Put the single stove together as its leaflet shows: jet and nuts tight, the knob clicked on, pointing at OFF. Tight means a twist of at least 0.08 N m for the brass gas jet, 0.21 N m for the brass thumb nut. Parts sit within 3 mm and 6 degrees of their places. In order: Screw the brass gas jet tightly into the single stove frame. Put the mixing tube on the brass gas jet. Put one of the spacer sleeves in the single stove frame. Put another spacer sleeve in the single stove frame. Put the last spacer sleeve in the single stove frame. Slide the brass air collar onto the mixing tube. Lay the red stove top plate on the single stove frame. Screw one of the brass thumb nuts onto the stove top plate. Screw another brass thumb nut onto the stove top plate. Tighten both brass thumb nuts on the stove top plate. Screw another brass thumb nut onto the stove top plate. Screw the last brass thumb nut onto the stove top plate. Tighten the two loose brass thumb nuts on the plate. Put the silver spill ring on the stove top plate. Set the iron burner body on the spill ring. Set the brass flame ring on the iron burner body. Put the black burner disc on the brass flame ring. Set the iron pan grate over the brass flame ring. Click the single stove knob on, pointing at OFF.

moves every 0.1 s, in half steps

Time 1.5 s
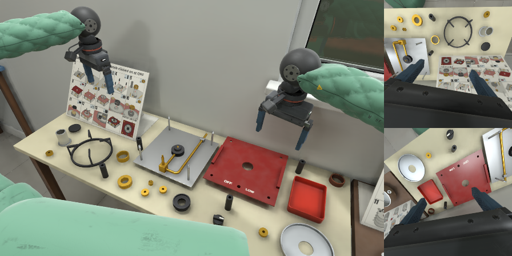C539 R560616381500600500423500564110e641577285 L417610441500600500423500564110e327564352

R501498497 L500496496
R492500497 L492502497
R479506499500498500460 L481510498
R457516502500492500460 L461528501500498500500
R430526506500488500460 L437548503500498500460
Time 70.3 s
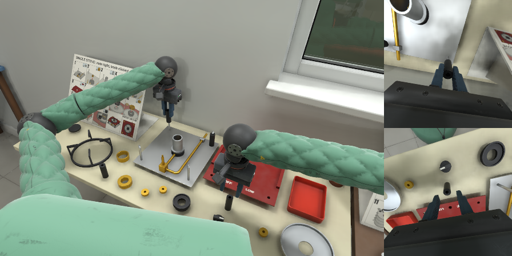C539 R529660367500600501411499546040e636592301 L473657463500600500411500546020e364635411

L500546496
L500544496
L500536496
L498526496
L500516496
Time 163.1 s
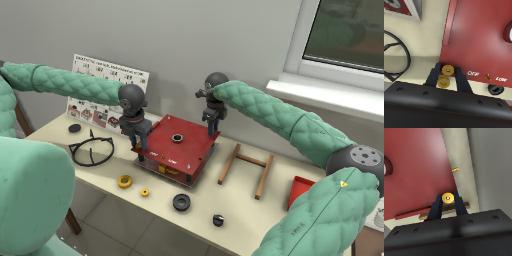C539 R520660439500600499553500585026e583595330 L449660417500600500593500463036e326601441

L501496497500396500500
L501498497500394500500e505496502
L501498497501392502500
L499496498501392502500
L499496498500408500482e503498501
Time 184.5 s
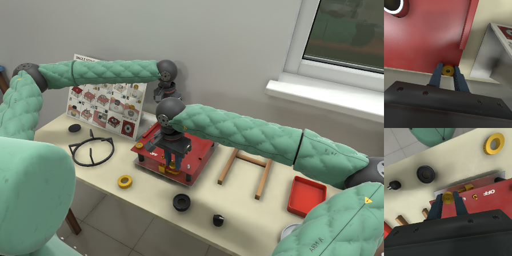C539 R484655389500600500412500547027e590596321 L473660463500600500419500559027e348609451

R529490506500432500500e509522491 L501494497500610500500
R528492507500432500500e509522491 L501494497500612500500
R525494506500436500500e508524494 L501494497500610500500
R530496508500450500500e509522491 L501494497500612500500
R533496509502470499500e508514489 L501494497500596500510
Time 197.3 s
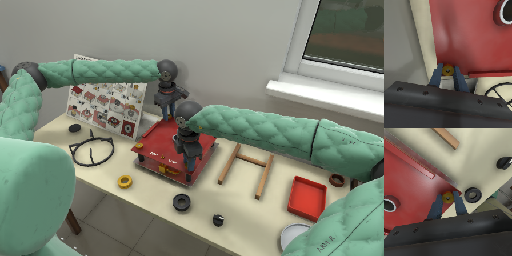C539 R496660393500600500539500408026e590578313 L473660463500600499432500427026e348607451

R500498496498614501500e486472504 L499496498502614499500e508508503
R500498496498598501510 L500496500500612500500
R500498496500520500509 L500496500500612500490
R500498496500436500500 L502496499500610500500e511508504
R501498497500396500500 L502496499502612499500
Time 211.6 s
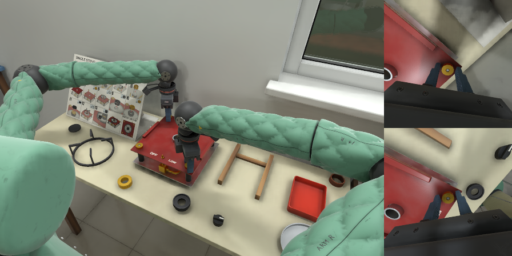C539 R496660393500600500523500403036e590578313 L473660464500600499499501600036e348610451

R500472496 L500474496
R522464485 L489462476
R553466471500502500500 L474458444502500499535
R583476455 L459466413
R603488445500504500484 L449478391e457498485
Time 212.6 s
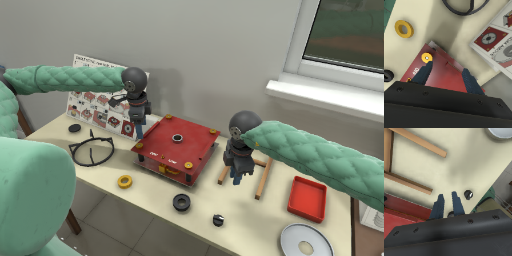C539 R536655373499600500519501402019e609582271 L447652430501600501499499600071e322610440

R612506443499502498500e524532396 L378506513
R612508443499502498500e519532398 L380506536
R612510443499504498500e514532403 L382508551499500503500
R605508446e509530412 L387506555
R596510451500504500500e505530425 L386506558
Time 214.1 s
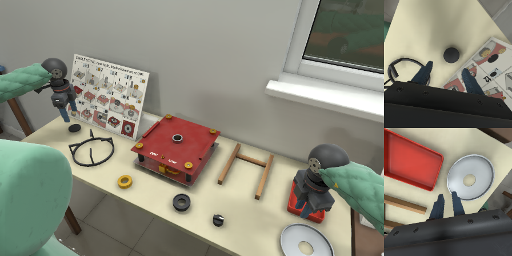C539 R580662351500600500516500401019e614595230 L366661465500600500500500600071e269624386

L490506502
hold
L501498497
hold
hold
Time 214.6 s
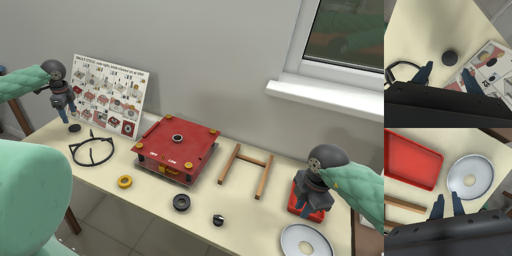C539 R580662351500600500516500401019e614595230 L364663465500600500500500600071e269624385

R501506497
R501518497
R501538497
R502556499
R501562497e505522515
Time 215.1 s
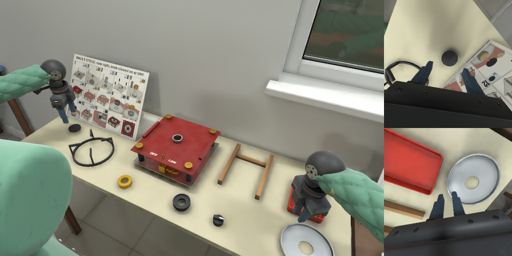C539 R581670351500600500516500401019e615599231 L364663465500600500500500600071e269624385

R501556497e504516514
R501538497
R501526497 L498496496
R499512498
hold
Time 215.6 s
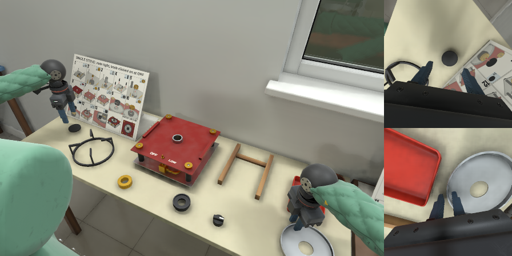C539 R581681351500600500516500401019e615602232 L364662465500600500500500600071e268624385

hold
R501498497500500500480
hold
hold
hold
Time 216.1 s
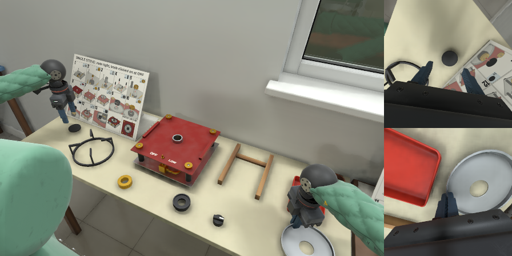C539 R581681351500600500516500401003e615602232 L364662465500600500500500600071e268624385

hold
hold
R499484498
R499466498
R495436503
R487412510e495462522
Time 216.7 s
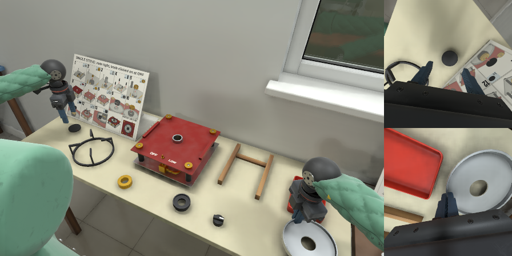C539 R580672352500600500516501401003e615600231 L364662465500600500500500600071e268624385

R468400530499502498500e495450546
R450412550499504498500e495452571
R433436569500506500500e495458597
R422462579501508502500e491464612
R416478584500510500500
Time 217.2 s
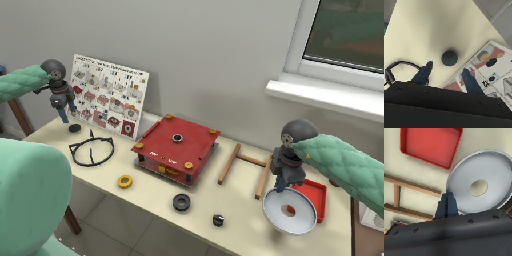C539 R564655369500600500510500400003e613588249 L364663466500600500500500600071e268624385

R414486585500508500500
R416490584500508500500
R416492584501508502500e470480624
R416492584501508502500
R416490584500508500500
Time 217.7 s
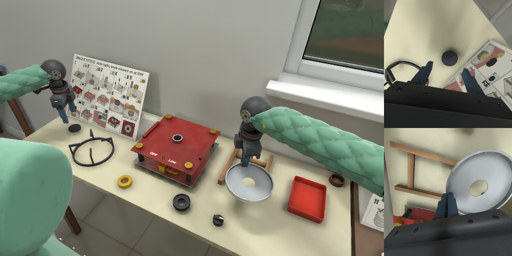C539 R540653392500600500502500400003e606582281 L364662465500600500500500600071e269624385

R416490584500508500500
R416490584500508500500e449490617
R416492584501508502500e443488613
R416490584501508502500e437492611
R414490585500508500500e433500611
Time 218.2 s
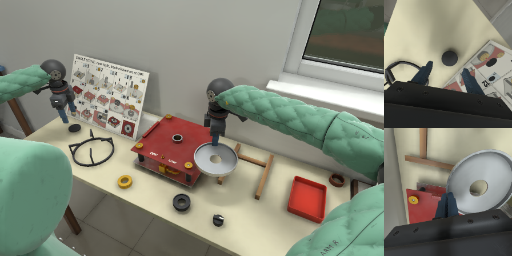C539 R517652416499600500494500400003e592578310 L364662465500600500500500600071e268624385

R416490584500508500500e429504608
R418490585502508499500e425506604
R419490582502508499500e421504596
R423494576501508502500
R436496565501508502500
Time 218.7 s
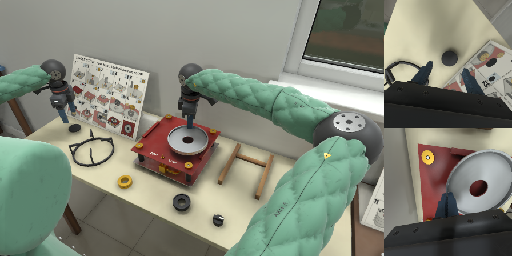C539 R495651438499600501486500401003e573578335 L364663466500600500500500600071e268624385

R450500550
R462502538500504500500
R478504524500502500500
R488506512
hold
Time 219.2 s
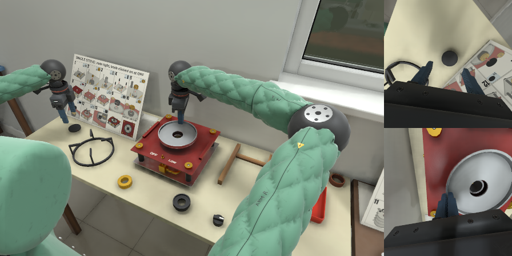C539 R487653446499600501484501401003e564580344 L364662465500600500500500600071e268624385

hold
hold
hold
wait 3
R498498496
R498502496497500499500
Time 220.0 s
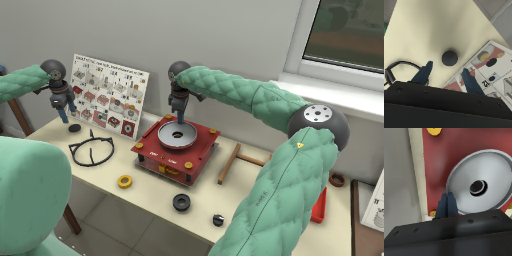C539 R487653446499600501484501401003e563580345 L364662465500600500500500600071e268624385

R498506496
R501506497
R501506497499500498500
R500506496
R498506496
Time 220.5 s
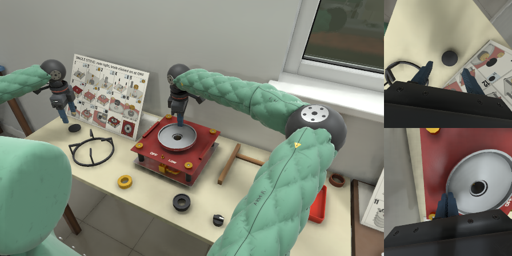C539 R487656446500600500484500401003e563581345 L364662465500600500500500600071e268624385

R501506497
R501508497
R501508497
R501506497
R500506496498500501500
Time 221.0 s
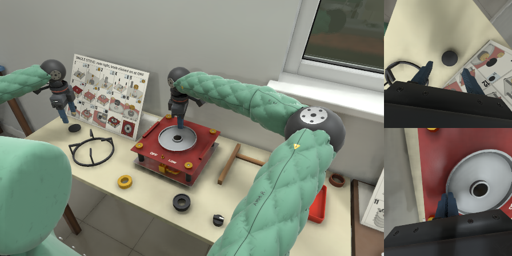C539 R487659446500600500484500401003e563582346 L364662465500600500500500600071e268624385

R498506496
R499504498
hold
R501496497
hold
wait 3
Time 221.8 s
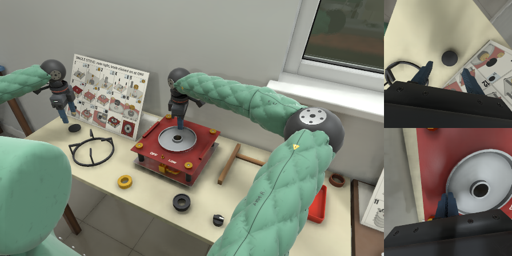C539 R487660446500600499484499401003e563583346 L364662465500600500500500600071e268624385

hold
hold
R501498497502500499517
hold
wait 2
R498496496
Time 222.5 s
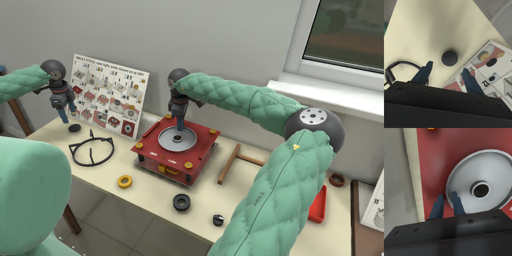C539 R487660446500600500484500401020e563583346 L364662465500600500500500600071e268624385

R498482496
R500466491500500500540
R503450463500496500540
R505446429500492500537
R504456396500484500500
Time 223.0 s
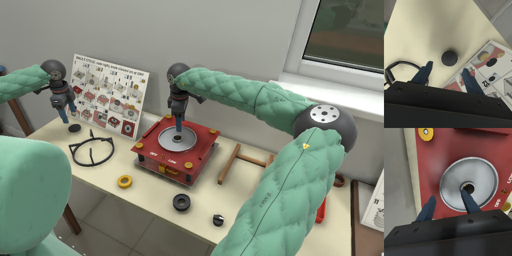C539 R487651439500600500487500401060e567577341 L364663466500600500500500600071e269624385

R504478377500478500500
R505490370498478501500
R504498368498478501500
R505500370498478501500
R505500365498478501500
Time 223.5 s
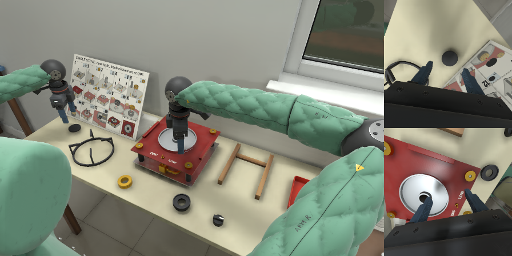C539 R489649405500600501507501400078e582573322 L364662465500600500500500600071e268624385

R503500366498478501500
R504506368498478501500
R506520385498478501500e534510449
R504536401498480501500
R502548433498486501500
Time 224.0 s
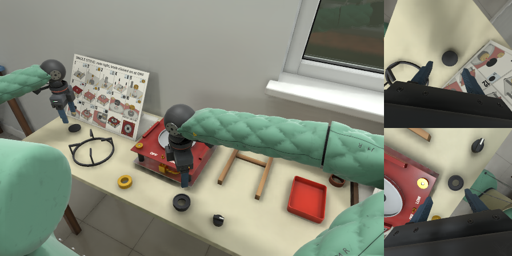C539 R490653374500600500526500404078e594574305 L364662465500600500500500600071e268624385

R501550460500492500500
R500540480499496498500
R500524491
R500510496
hold
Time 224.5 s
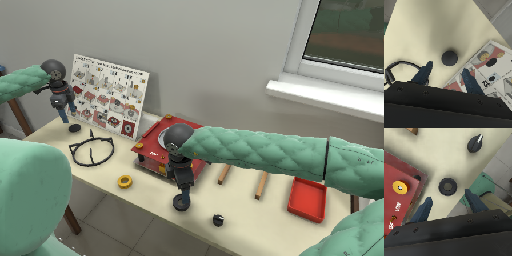C539 R491662369500600500530500405078e596579305 L364663466500600500500500600071e269624385

hold
hold
R499510498
R499524498
R501542497501498502500
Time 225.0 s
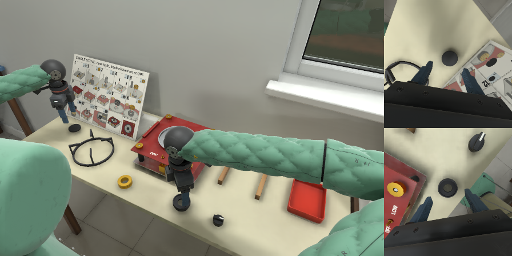C539 R490666369500600500530500405078e596581306 L364662465500600500500500600071e269624385

R502556499
R501558497e500534520
R499548498
R499532498
R501518497
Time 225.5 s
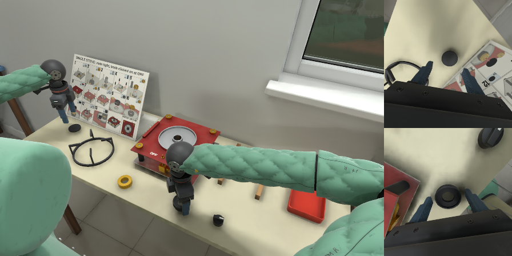C539 R491679369500600500531500405078e596589309 L364663465500600500500500600071e269624385

R501506497
hold
hold
R499496498500500500475
hold
hold
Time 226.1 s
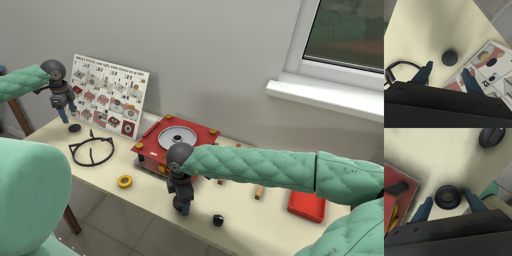C539 R491679369500600500531500405066e596589309 L364662465500600500500500600071e269624385

hold
hold
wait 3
R501486497
R501468497
R499438498
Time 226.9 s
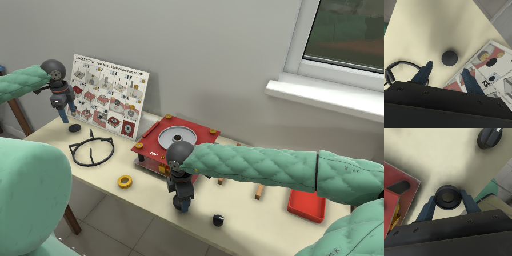C539 R491677369500600500531500405059e596588309 L364663465500600500500500600071e269624385

R500412504
R497398521e485446496
R496396544500504500500e476446509
R492414572500516500500e466458531
R491442595500528500500
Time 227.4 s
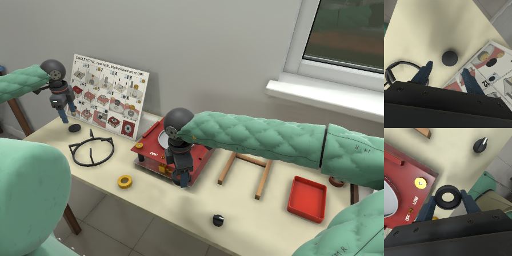C539 R490653378500600500526500403059e592575308 L364662465500600500500500600071e268624385

R490466611500532500500
R489484613500530500500
R490492615502528499500
R489496613502528499500
R490498602502528499500
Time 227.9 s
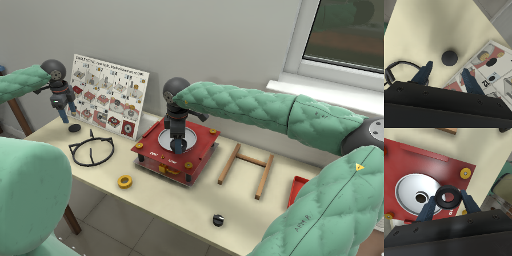C539 R487649409500600499499499400059e579573326 L364662465500600500500500600071e269624385

R492500586502526499500
R493502570503518501500
R495506555503510501500
R499510531
R498508514
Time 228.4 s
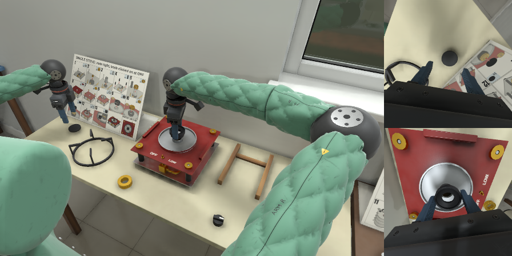C539 R485650427499600499484499401059e571575336 L364662465500600500500500600071e269624385

R500502504
R500498500
hold
hold
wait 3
R500498496
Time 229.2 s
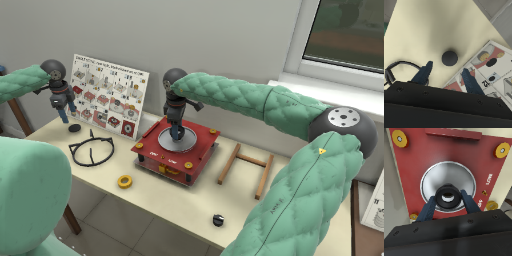C539 R484652428500600500485500401059e571576337 L364662465500600500500500600071e268624385

R500502496
R501506497
R501508497
R501508497
R501508497
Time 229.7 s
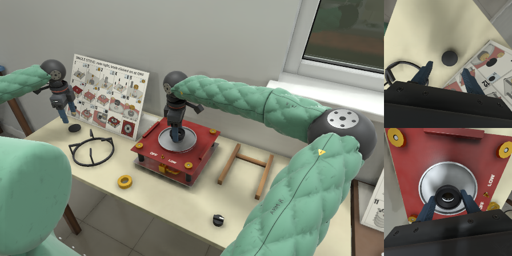C539 R485654428499600500485500401059e571577337 L364662465500600500500500600071e268624385

R501508497
R501508497
R501508497
R500508496
R498508496
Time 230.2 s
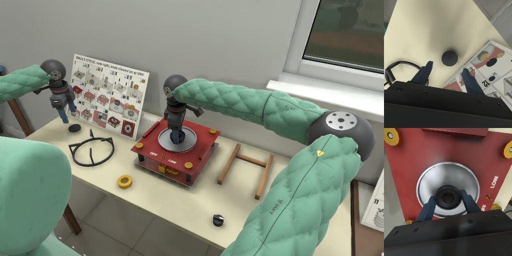C539 R485658428500600500485500401059e571579337 L364662465500600500500500600071e268624385

R499504498
R501496497
hold
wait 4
R499496498
R499498498500500500518
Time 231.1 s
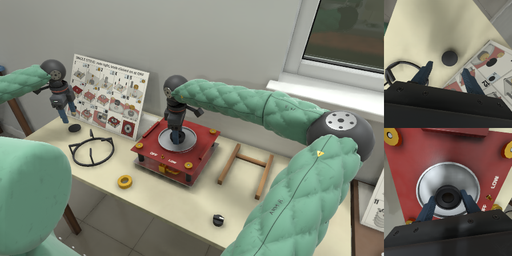C539 R485658428500600500485500401059e571579337 L364662465500600500500500600071e268624385

hold
hold
hold
hold
R500484496
R497468495
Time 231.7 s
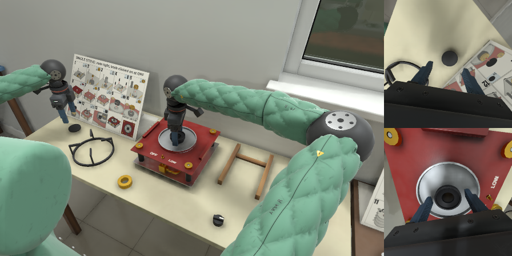C539 R485658428500600500485500401077e571579337 L364662465500600500500500600071e268624385

R487448486
R470436474502498499500
R444444456502484499500
R422464437500470500491
R411482427500464500500
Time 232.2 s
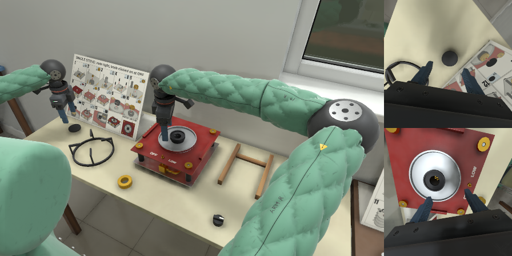C539 R473644419500600501496501400077e568571336 L364662465500600500500500600071e268624385

R408492426500466500500
R408496426498468501500
R407502424498466501500
R411514427500464500500
R418530433500464500500
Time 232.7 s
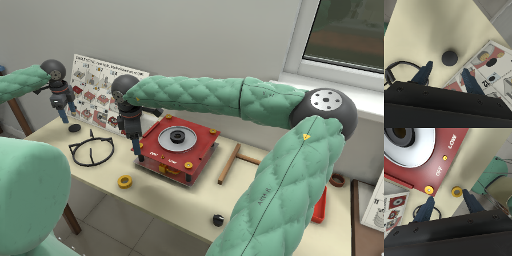C539 R449645400500600500527500404068e560569343 L364662465500600500500500600071e269624385

R435548446498470501500
R456558463498482501500
R476556478500490500500
R488548488500492500500
R495532494
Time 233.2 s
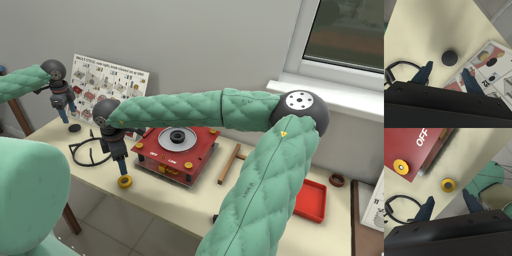C539 R438659391501600500544500410068e554576350 L364663465500600500500500600071e269624385

R498520496501498502500
R501508497
hold
hold
hold
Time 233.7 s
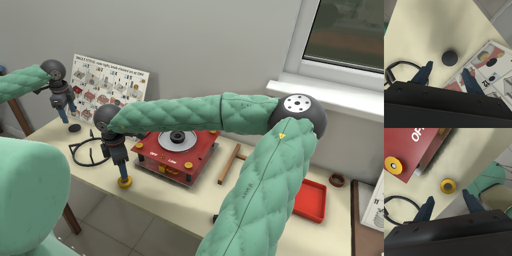C539 R438663391500600500545500411068e554578351 L364662465500600500500500600071e269624385

R501508497
R501524497
R502544499
R502558499
R502556499
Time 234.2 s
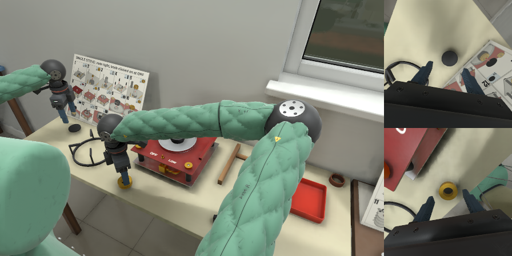C539 R438673391500600500545500411068e554583353 L364663465500600500500500600071e269624385

R501546497
R501530497
R501516497
R501508497
hold
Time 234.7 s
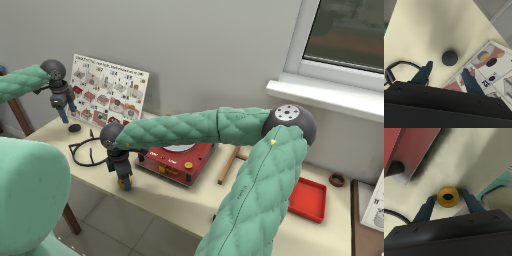C539 R438680391500600500545500411068e553587354 L364662465500600500500500600071e269624385

hold
R499496498500500500476
hold
hold
hold
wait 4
